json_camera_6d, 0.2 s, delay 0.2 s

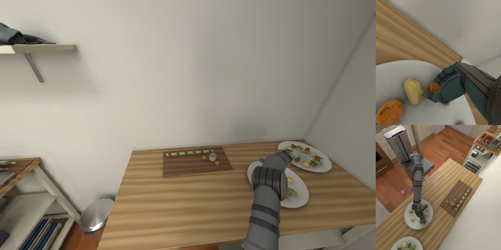R 490 264 835, 0 85 53, 43 -48 77, 27, tips 13 18 105, 17 58 105, 3 58 105. Base. Camera 688, 0 -85 -52
{"arm": {"position": [0.490, 0.264, 0.835], "rotation": [-0.904, -0.227, 0.362, 0.427, -0.476, 0.769], "gripper": 0.027, "thumb": [0.013, 0.018, 0.105], "index": [0.017, 0.058, 0.105], "middle": [0.003, 0.058, 0.105]}, "base": [0.000, 0.000, 0.000]}

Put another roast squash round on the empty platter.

{"arm": {"position": [0.424, 0.218, 0.825], "rotation": [-0.904, -0.227, 0.362, 0.427, -0.476, 0.769], "gripper": 0.052, "thumb": [0.013, 0.007, 0.105], "index": [0.017, 0.072, 0.105], "middle": [0.003, 0.071, 0.105]}, "base": [0.000, 0.000, 0.000]}
